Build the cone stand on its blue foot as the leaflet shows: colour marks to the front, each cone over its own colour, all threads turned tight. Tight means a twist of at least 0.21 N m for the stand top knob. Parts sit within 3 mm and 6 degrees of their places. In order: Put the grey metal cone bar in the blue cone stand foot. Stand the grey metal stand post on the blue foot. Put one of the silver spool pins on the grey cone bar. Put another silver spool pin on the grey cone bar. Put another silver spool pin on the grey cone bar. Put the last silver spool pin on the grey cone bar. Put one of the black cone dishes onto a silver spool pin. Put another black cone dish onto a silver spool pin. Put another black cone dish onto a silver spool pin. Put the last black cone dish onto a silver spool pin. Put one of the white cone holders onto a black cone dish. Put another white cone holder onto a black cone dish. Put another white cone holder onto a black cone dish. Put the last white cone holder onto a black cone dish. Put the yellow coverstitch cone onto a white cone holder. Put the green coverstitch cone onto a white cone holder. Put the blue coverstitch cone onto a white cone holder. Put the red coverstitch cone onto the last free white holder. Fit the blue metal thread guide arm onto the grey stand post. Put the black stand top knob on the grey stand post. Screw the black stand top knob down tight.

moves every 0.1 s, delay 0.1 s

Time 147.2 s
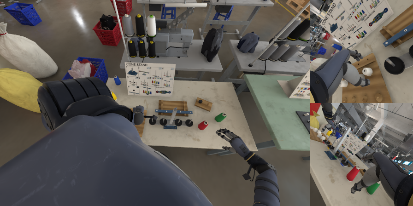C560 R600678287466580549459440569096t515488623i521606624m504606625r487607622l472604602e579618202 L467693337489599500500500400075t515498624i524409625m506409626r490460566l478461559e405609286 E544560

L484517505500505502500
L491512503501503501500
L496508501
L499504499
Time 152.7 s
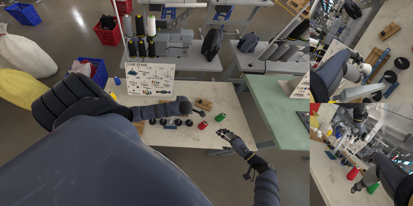C560 R599678287466580550459440568096t515488623i521606624m504606625r487607622l472604602e578618202 L539665337487599506462500408029t515476624i523432625m507433625r490457556l478458551e455624305 E544560

L503524480
L501520491
L500513497
L500508500
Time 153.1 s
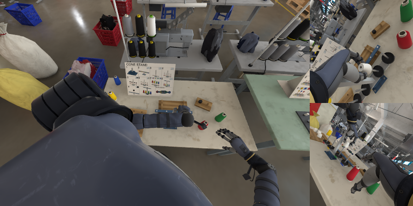C560 R599677287466580550459440568096t515488623i521606624m504606625r487607622l472604602e578618202 L542675327487599506460500409029t515476624i523432625m507433625r490457556l478458551e456625299 E544560

hold
hold
hold
hold
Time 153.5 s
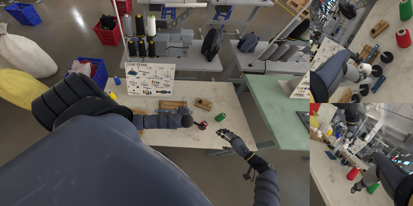C560 R599678287466580549459440569096t515488623i521606624m504606625r487607622l472604602e578618202 L542677327487599506459500409029t515476624i523432625m507433625r490457556l478458551e456626298 E544560

hold
L498501501499501498500
L497502502498501496500
L498505501
L499507500
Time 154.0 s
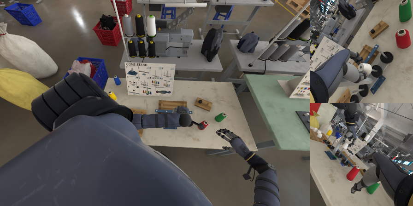C560 R599678287466580549459440569096t515488623i521606624m504606625r487607622l472604602e578618202 L541678327491599504459500409029t515476624i523432625m507433625r490457556l478458551e454625299 E544560

L500508499
L501508500
L500512500
L500516500
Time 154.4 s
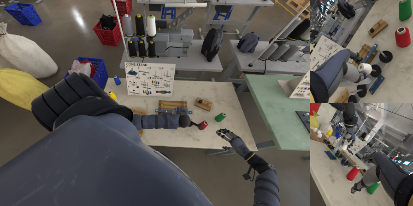C560 R599678287466580550459440569096t515488623i521606624m504606625r487607622l472604602e578618202 L541682327491599504459500409029t515476624i523432625m507433625r490457556l478458551e454626298 E544560

L499521499
L500524500
L500524500e505500500
L500521500
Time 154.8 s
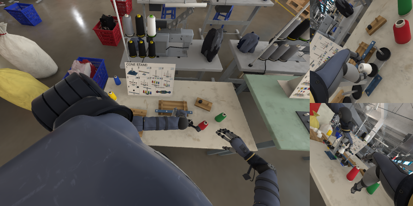C560 R599677287466580549459440569096t515488623i521606624m504606625r487607622l472604602e578618202 L541691327491599504459500409029t515476624i523432625m507433625r490457556l478458551e456626297 E544560

L500515500
L500511500
L500508500
L500505500
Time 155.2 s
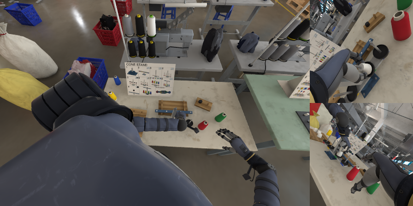C560 R599678287466580549459440569096t515488623i521606624m504606625r487607622l472604602e578618202 L541698327491599504459500409029t515476624i523432625m507433625r490457556l478458551e457626296 E544560

L500502500
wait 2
Lt500494499i500503500m500502500
Lt500501500i500501500m500501500
Lt500502500i500498500m500499500
Lt500503500i500497500m500497500
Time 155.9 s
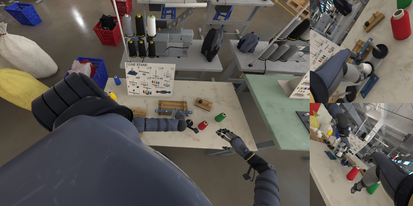C560 R599678287466580550459440569096t515488623i521606624m504606625r487607622l472604602e578618202 L541699327491600504459500409031t515478625i524431626m507432625r490457556l478458551e458626296 E544560

Lt500503500i500496500m500496500
Lt500507500i500492500m500491500r500501502l500501501
Lt500507500i500492500m500491500r500500504l501502505
Lr500501505l500501504
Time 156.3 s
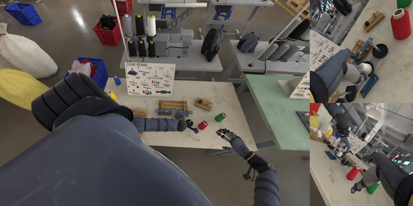C560 R599678287466580550459440569096t515488623i521606624m504606625r487607622l472604602e578618202 L541699327491599504459500409042t515482625i524425626m507426625r490457557l478459551e458626296 E544560

Lr500503505l501502504
Lr500503504l500501504
Lr500502503l501501504
Lr500500502
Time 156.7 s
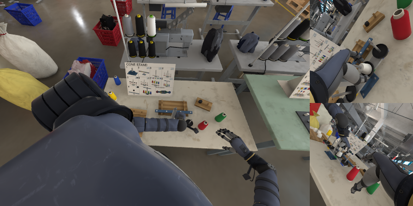C560 R599678287466580550459440569096t515488623i521606624m504606625r487607622l472604602e578618202 L541699327491599504459500409050t515486624i524421626m507421625r490460563l478461557e458626296 E544560

L500499500r500500502
Ll500500501
L500494500r500500502
L499485500
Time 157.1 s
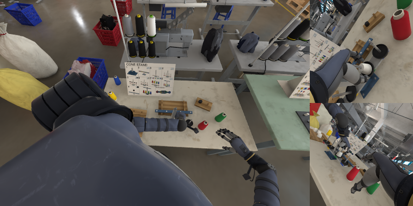C560 R599678287466580549459440569096t515488623i521606624m504606625r487607622l472604602e578618202 L541698327491599504459500409050t515486624i524421626m507421625r490460565l479461559e458626296 E544560

L499474500
L500465500
L500460500e494498507
L500458500e496498508
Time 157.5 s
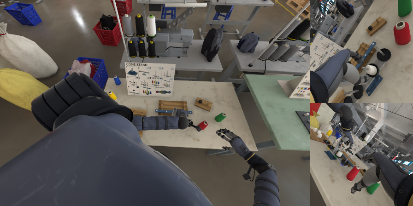C560 R599678287466580549459440569096t515488623i521606624m504606625r487607622l472604602e578618202 L541686327491600504459500409050t515486624i524421626m507421625r490460566l479461559e455626297 E544560

L500460501e498498506
L500466503500499500500e501498505
L498473511500498500500e501498508
L496480523500496500500e500497512
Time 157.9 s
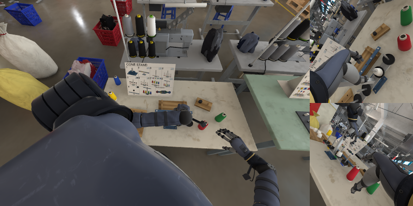C560 R599678287466580550459440568096t515488623i521606624m504606625r487607622l472604602e578618202 L541670328491600504460500409050t515486624i524421626m507421625r490460566l479461559e454625300 E544560

L492485535499495499500
L489489544499494499500
L485493549500493499500
L481496549500492499500
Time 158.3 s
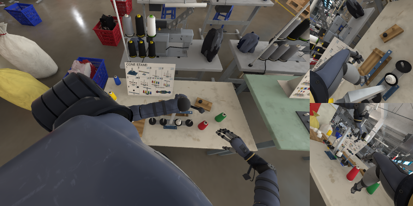C560 R599678287466580550459440569096t515488623i521606624m504606625r487607622l472604602e578618202 L537663345492600503467500406050t515486624i524421626m507421625r490460566l479461559e453623306 E544560

L478497547500492498500e489491517
L474499545500492498500e486491516
L468502541500492498500e482492512
L463505535499492499500e477492508
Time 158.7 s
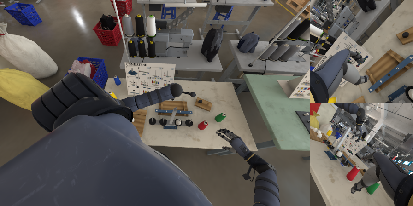C560 R599678287466580550459440568096t515488623i521606624m504606625r487607622l472604602e578618202 L527663365494600501479500402050t515486624i524421626m507421625r490460566l479461559e448619313 E544560

L458506527500492499500
L453508518500492498500
L450511507500493498500
L450513498500493499500
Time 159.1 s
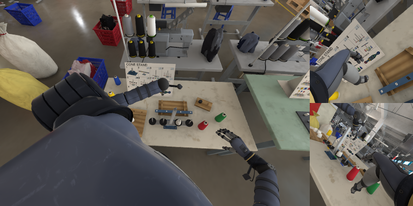C560 R599678287466580549459440569096t515488623i521606624m504606625r487607622l472604602e578618202 L507666376497600500491500400050t515486624i524421626m507421625r490460566l479461559e436616315 E544560

L452514489500493499500
L453514483501494499500e461489480
L455515478501495499500
L457516474500496500500
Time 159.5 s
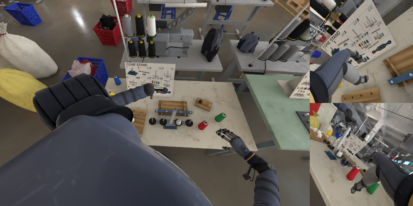C560 R599678287466580550459440568096t515488623i521606624m504606625r487607622l472604602e578618202 L486672370499600500500500400050t515486624i524421626m507421625r490460566l479461559e419612307 E544560

L459516471500496500500
L461516469500496499500
L462518468500496500500e475486471
L464519468500497500500
